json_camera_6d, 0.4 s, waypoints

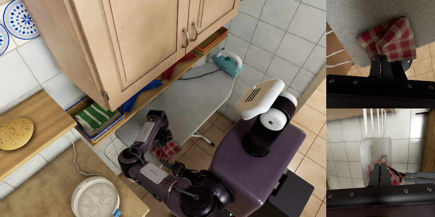R 8 312 1297, -78 -31 55, -22 -68 -70, 2. L -8 211 1292, 2 58 81, 94 -28 18, 2. Base. Camera 2140, -2 -58 -81
{"right": {"position": [0.008, 0.312, 1.297], "rotation": [-0.586, 0.665, -0.464, -0.222, -0.682, -0.697], "gripper": 0.002}, "left": {"position": [-0.008, 0.211, 1.292], "rotation": [-0.329, -0.763, 0.556, 0.944, -0.277, 0.178], "gripper": 0.002}, "base": [0.000, 0.000, 0.000]}

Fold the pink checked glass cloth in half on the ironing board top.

{"right": {"position": [0.008, 0.312, 1.297], "rotation": [-0.584, 0.667, -0.463, -0.225, -0.681, -0.697], "gripper": 0.000}, "left": {"position": [-0.034, 0.212, 1.298], "rotation": [-0.143, -0.806, 0.574, 0.990, -0.126, 0.070], "gripper": 0.000}, "base": [0.000, 0.000, 0.000]}
